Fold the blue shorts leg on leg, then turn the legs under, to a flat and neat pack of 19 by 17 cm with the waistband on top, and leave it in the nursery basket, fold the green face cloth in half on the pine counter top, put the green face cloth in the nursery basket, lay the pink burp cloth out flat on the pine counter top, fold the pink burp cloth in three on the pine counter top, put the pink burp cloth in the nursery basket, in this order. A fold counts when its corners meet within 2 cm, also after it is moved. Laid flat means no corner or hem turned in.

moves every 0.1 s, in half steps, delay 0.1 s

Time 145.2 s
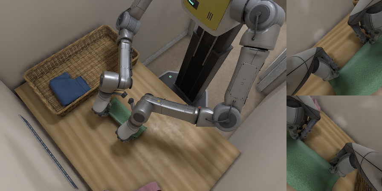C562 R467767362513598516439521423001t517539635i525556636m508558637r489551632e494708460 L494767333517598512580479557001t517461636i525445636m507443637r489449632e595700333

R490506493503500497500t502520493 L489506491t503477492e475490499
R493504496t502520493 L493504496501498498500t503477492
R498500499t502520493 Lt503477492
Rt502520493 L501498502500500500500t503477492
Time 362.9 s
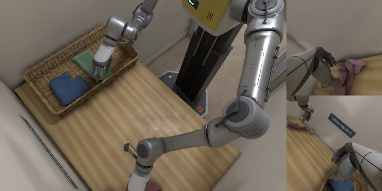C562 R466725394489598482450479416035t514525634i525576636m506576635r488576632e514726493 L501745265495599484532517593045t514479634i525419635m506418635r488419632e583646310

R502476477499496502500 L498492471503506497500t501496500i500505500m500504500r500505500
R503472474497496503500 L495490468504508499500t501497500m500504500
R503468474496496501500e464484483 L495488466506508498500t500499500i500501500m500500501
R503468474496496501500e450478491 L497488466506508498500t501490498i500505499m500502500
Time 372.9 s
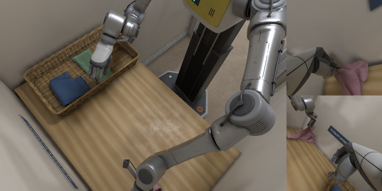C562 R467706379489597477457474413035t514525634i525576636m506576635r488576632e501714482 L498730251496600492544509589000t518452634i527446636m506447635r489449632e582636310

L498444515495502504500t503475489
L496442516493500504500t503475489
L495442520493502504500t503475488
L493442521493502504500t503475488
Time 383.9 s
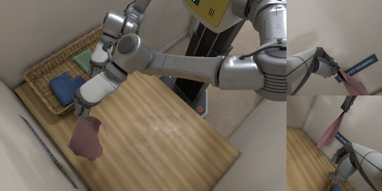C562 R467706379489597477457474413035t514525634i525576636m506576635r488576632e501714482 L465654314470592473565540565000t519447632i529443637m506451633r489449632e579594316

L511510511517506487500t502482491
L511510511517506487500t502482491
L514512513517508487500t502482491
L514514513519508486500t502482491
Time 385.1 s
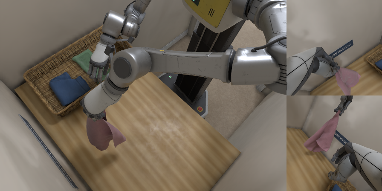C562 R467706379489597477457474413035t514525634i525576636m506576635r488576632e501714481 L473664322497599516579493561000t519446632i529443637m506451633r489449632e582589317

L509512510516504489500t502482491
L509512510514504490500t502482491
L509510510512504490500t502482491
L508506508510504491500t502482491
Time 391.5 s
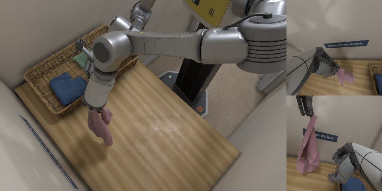C562 R464708380496585447416469456048t513519634i525583636m506583635r488583632e511720489 L468667332487595529526475593000t519446632i529442637m506452632r489449632e567585326

R499502504487518489500e515506500 L491496513500472500500t501482491
R499502504487520489500e509504504 L493496512500472500500t501482491
R499502504487520489500e500500506 L493496510500474500500t501482491
R499502504485518490500e498500507 L493498510500474500500t501482491
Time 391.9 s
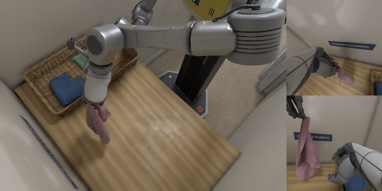C562 R463708380495580440408472471048t513519634i525583636m506583635r488583632e513720490 L465667334481595527506474596000t519446632i529442637m506452632r489449632e562584330

R499504502485518492500e508504500 L491498513499472498500t501482491
R499504502487518491500e511504495 L491498513498472499500t501482491
R499502502487518489500e503500497 L491498513498474501500t501482491
R499502504487518489500e494498502 L493498510500474500500t501482491
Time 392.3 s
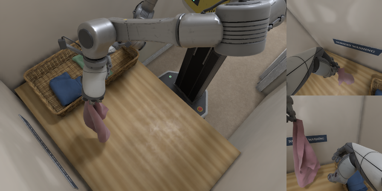C562 R463709380492574433404477486048t513519634i525583636m506583635r488583632e515721491 L463667336477595522487475596000t519446632i529442637m506452632r489449632e556584335

R501502504489516491500e490498503 L494496510500476500500t501482491
R501502502489516491500e501500498 L493496512500476500500t501482491
R499502502487516491500e505500495 L493496512500476500500t501482491
R501502502487516491500e498498499 L493498510500478500500t501482491
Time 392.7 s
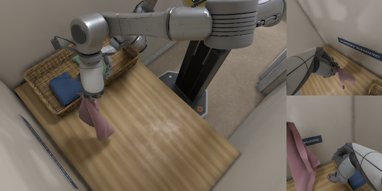C562 R462710380489568428401484500048t513519634i525583636m506583635r488583632e515721492 L461667338473595518469474592000t519446632i529442637m506452632r489449632e552584339

R501502502490516493500e498500494 L494498508500478500500t501482491
R501500502490514493500e498500494 L494498510500478500500t501482491
R501502502490514493500e496498495 L496496509498480501500t501482491
R501502502492514492500e495498495 L496496509498482501500t501482491
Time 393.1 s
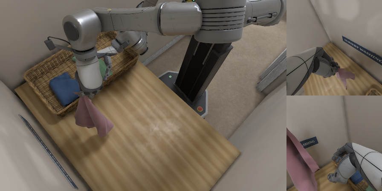C562 R461710380485563424401491512048t513519634i525583636m506583635r488583632e515722492 L459667340470595513455474585000t519446632i529442637m506452632r489449632e547585343

R501502502492512492500e496498495 L496498507500484500500t501482491
R502500501492510494500e496498495 L496500507500484500500t501482491
R501500502493510496500e495498495 L498498507500484500500t501482491
R501500502495508495500e491498496 L498498507500486500500t501482491
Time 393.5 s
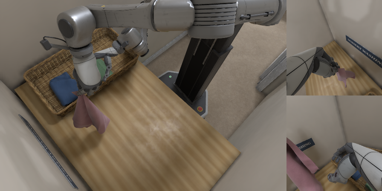C562 R461711381481559421402497521048t513519634i525583636m506583635r488583632e515721491 L457667341469595509445475579000t519446632i529442637m506452632r489449632e544586347

R502500501495506495500 L499496504500492500500t501482491
R502498501 Lt501482491
R502498501500500500500 Lt501482491
Lt501482491
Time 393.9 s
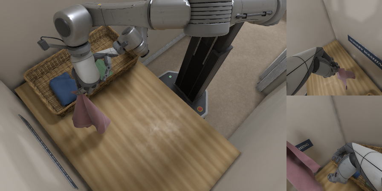C562 R461711381480557420403500525048t513519634i525583636m506583635r488583632e515721491 L457666341469595507441475576000t519446632i529442637m506452632r489449632e542587348

Lt501482491
Lt501482491
R502498499 Lt501483491
R504498499 L504500499t501483491
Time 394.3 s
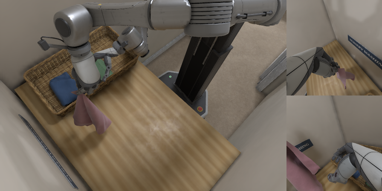C562 R461711381480557421403500525048t513519634i525583636m506583635r488583632e515721491 L457667341469595507441475576000t519446632i529442637m506452632r489449632e542587348

Lt501483491
L504498499t501482491
Lt501482491
Lt501482491
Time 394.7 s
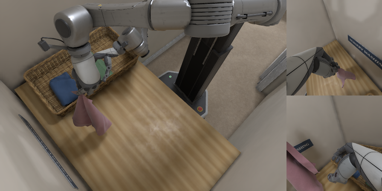C562 R461711380480557421403500525048t513519634i525583636m506583635r488583632e515721491 L457667341469595507441475576000t519446632i529442637m506452632r489449632e542587348

Lt501483491
Lt501483491
Lt501483491
Lt501483491
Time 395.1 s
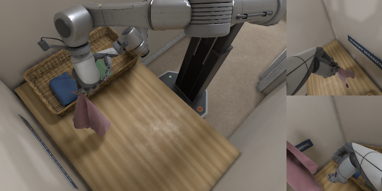C562 R461711380480557421403500525048t513519634i525583636m506583635r488583632e515721491 L457667341469595507441475576000t519446632i529442637m506452632r489449632e542587348

Lt501483491
Lt501482491
Lt501482491
Lt501482491
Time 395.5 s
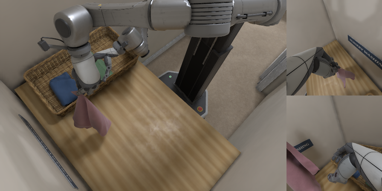C562 R461711380480557421403500525048t513519634i525583636m506583635r488583632e515721491 L457667341469595507441475576000t519446632i529442637m506452632r489449632e542587348

Lt501482491
Lt501482491
Lt501482491
Lt501483491
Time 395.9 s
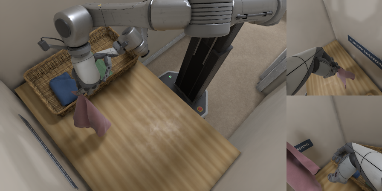C562 R461711380480557421403500525048t513519634i525583636m506583635r488583632e515721491 L457667341469595507441475576000t519446632i529442637m506452632r489449632e542587348

Lt501483491
Lt501482491
Lt501482492
Lt501482492
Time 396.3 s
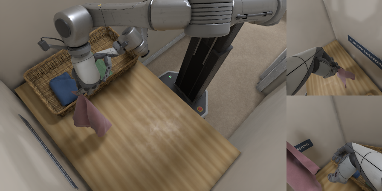C562 R461711380480557421403500525048t513519634i525583636m506583635r488583632e515721491 L457667341469595507441475576000t519446632i529442637m506452632r489449632e542587348

Lt501483491
Lt501483491
Lt501483491
Lt501483491
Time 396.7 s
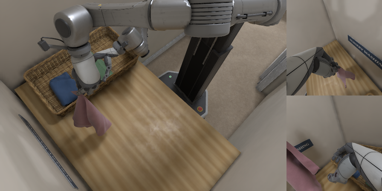C562 R461711380480557421403500525048t513519634i525583636m506583635r488583632e515721491 L457667341469595507441475576000t519446632i529442637m506452632r489449632e542587348

Lt501483491
Lt501483491
Lt501483491
Lt501483491
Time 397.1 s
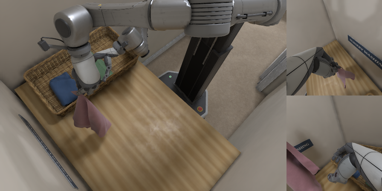C562 R461711380480557421403500525048t513519634i525583636m506583635r488583632e515721491 L457667341469595507441475576000t519446632i529442637m506452632r489449632e542587348

Lt501483491
Lt501483492
Lt501483492
Lt501483492
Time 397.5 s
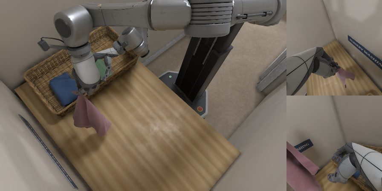C562 R461711380480557421403500525048t513519634i525583636m506583635r488583632e515721491 L457667341469595507441475576000t519446632i529442637m506452632r489449632e542587348

Lt501483491
Lt501483491
Lt501483491
Lt501483491
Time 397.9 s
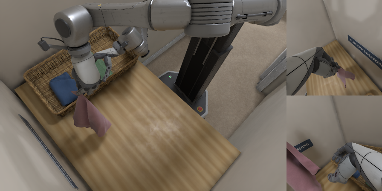C562 R461711380480557421403500525048t513519634i525583636m506583635r488583632e515721491 L457667341469595507441475576000t519446632i529442637m506452632r489449632e542587348

Lt501483491
Lt501483491
Lt501483492
Lt501483492
Lt501482492
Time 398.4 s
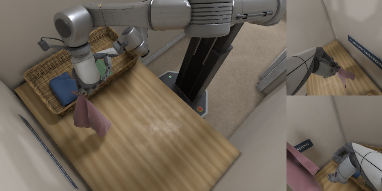C562 R461711380480557421403500525048t513519634i525583636m506583635r488583632e515721491 L457667341469595507441475576000t519446632i529442637m506452632r489449632e542587348

Lt501483491
Lt501483491
Lt501483491
Lt501483491
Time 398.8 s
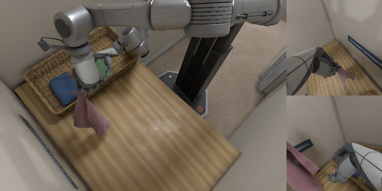C562 R461711380480557421403500525048t513519634i525583636m506583635r488583632e515721491 L457667341469595507441475576000t519446632i529442637m506452632r489449632e542587348

Lt501483491
Rt500501500i500499500r500499500 Lt501483491
R499498498500498500500t501504500i500496500m500496500r500495500 Lt501483491
R495498495498494501500i500498500m500499500e481492507 Lt501483491
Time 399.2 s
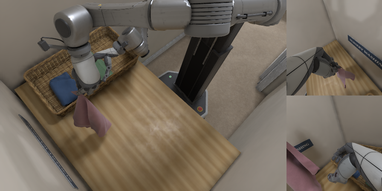C562 R461711380480557421403500524047t513520634i525583636m506583635r488583632e515721491 L457667341469595507441475576000t519446632i529442637m506452632r489449632e542587348

R492498492496490501500t501512498i500494499m500497499 Lt501483492
R490498493496486501500t500501500i500498500m500498500 Lt501483492
R487498491496484501500t500505499i500496499 Lt501483492
R487498491496484499500t499496501i500501501 Lt501483491
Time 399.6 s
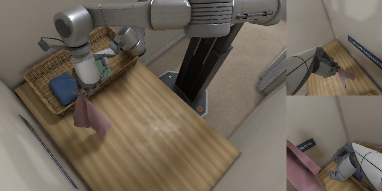C562 R459711378486555418401500516036t515526634i525578635m506579635r488579632e511720493 L457667341469595507441475576000t519446632i529442637m506452632r489449632e542587348

R487500489496484499500i500501500m500499500 Lt501483491
R489500489496484501500 Lt501483491
R486500487494484502500 Lt501483491
R486500487494484500500 Lt501483491
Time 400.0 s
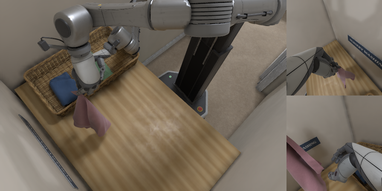C562 R456711376496553415400500505038t514524634i525578635m506578635r488579632e506718496 L457667341469595507441475576000t519446632i529442637m506452632r489449632e542587348

R484500488494482500500e460480513 Lt501483492
R484500488496482499500 Lt501483492
R485500490496482499500 Lt501483492
R486500487494482502500 Lt501483491
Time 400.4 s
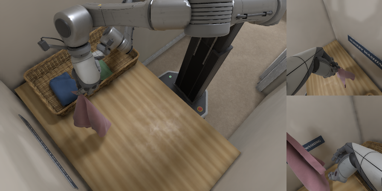C562 R453712373508549413400501492038t514524634i525578635m506578635r488579632e499714499 L457667341469595507441475576000t519446632i529442637m506452632r489449632e542587348

R488502487494484502500 Lt501483491
R486502487496484499500 Lt501483491
R488500487496484499500 Lt501483491
R487502489496484499500 Lt501483491
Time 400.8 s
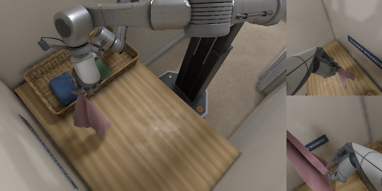C562 R450712370519546413402501479038t514524634i525578635m506578635r488579632e492710501 L457667341469595507441475576000t519446632i529442637m506452632r489449632e542587348

R489502489496484499500 Lt501483491
R489504489496486499500 Lt501483492
R489504489496488499500 Lt501483492
R489502491496488499500 Lt501483492
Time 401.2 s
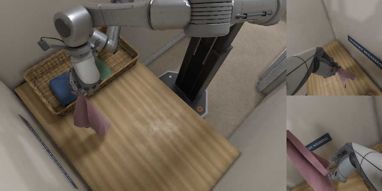C562 R447713367529543414405500469038t514524634i525578635m506578635r488579632e486705501 L456667341469595507441475576000t519446632i529442637m506452632r489449632e542587348

R491502490498486501500 Lt501483491
R493504490498488501500 Lt501483491
R498504486498490499500 Lt501483491
R503508481498490499500 Lt501483491
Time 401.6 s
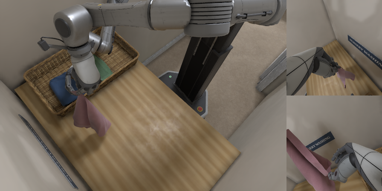C562 R445714365536541416408500460038t514524634i525578635m506578635r488579632e479699501 L457667341469595507441475576000t519446632i529442637m506452632r489449632e542587348

R511510474498492499500 Lt501483491
R519512470498492499500 Lt501483492
R524512466498494501500 Lt501483492
R524512466498494501500 Lt501483492
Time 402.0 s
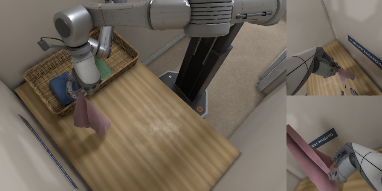C562 R448717359542538418411500454038t514524634i525578635m506578635r488579632e477697497 L457667341469595507441475576000t519446632i529442637m506452632r489449632e542587348

R522512469500494500500 Lt501483491
R520510474499496498500 Lt501483491
R516506481 Lt501483491
Lt501483491
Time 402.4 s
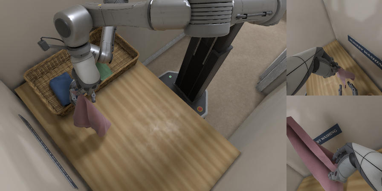C562 R452720353546537419413500451038t514524634i525578635m506578635r488579632e478698491 L457667341469595507441475576000t519446632i529442637m506452632r489449632e542587348

Lt501483491
Lt501483492
Lt501483492
Lt501483492
Lt501483491
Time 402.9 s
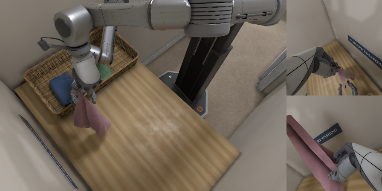C562 R452720352545537419413500451038t514524634i525578635m506578635r488579632e479699490 L457667341469595507441475576000t519446632i529442637m506452632r489449632e542587348

Lt501483491
Lt501483491
Lt501483491
Lt501483491
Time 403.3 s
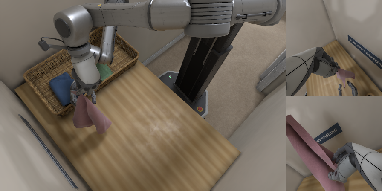C562 R452720352545537419413500451038t514524634i525578635m506578635r488579632e479699490 L457667341469595507441475576000t519446632i529442637m506452632r489449632e542587348

Lt501483492
Lt501482492
Lt501482492
Lt501483491
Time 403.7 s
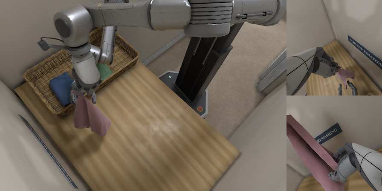C562 R452720352545537419413500451038t514524634i525578635m506578635r488579632e479699490 L457667341469595507441475576000t519446632i529442637m506452632r489449632e542587348

Lt501483491
Lt501483491
Lt501483491
Lt501483491
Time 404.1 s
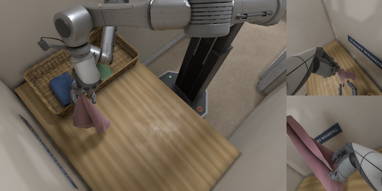C562 R452720352545537419413500451038t514524634i525578635m506578635r488579632e479699490 L457667341469595507441475576000t519446632i529442637m506452632r489449632e542587348

Lt501483491
Lt501483491
Lt501483491
Lt501483491
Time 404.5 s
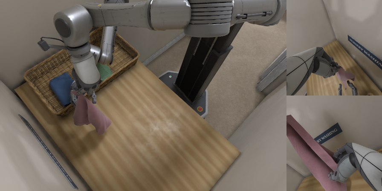C562 R452720352545537419413500451038t514524634i525578635m506578635r488579632e479699490 L457667341469595507441475576000t519446632i529442637m506452632r489449632e542587348

Lt501482491
Lt501482492
Lt501482492
Lt501483491
